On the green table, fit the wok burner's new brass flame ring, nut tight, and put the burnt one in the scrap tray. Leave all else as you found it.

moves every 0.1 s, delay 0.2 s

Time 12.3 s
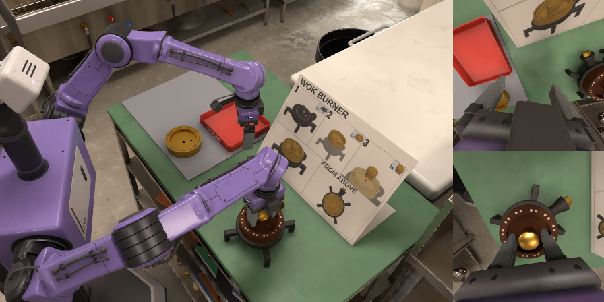C550 R524742397500600500592500539050e462669343 L513727458500600500514500401094e431655468

hold
hold
hold
R499499500500494500460
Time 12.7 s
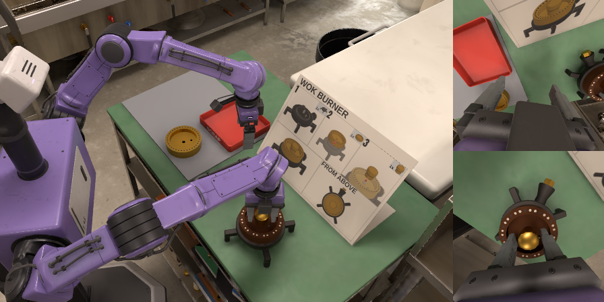C550 R524742397500600500600500497050e460667346 L513727458500600500514500401094e431655468

R499499500500486500460
R500500500500466500460
R500500500500446500500e509511486
R500500500500432500500
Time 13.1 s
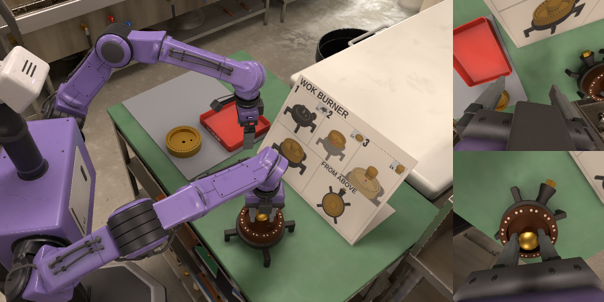C550 R523742397500600500600500504039e460667345 L513727458500600500514500401094e431655468

R500500500501427500500
R500500500501426500500e511517483
R500500500501426500500
R500499500501427500500e511520485
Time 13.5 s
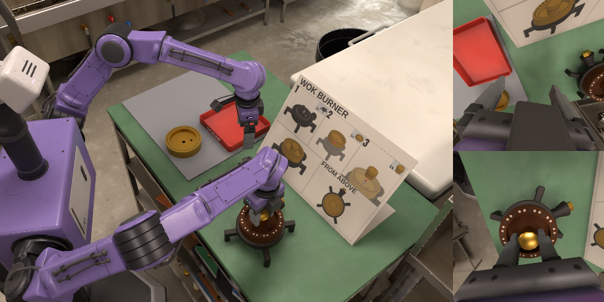C550 R523742397500600500572500569039e463671341 L513727458500600500514500401094e431655468

R500499500501427500500
R500499500501427500500e510520488
R500499500501426500500
R500499500501426500500e508520491
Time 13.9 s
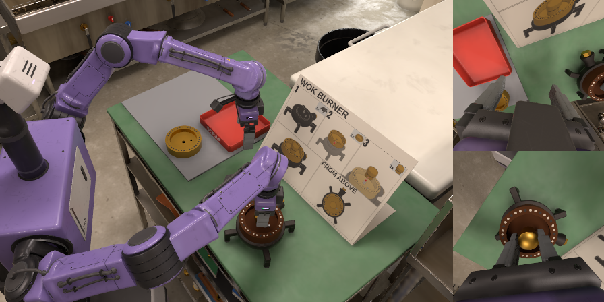C550 R524742397500600500502500600039e467677336 L513727458500600500514500401094e431656468

R500499500501426500500
R500499499500427500500e507521493
R500499499500427500500
R500499499500427500500e507521496
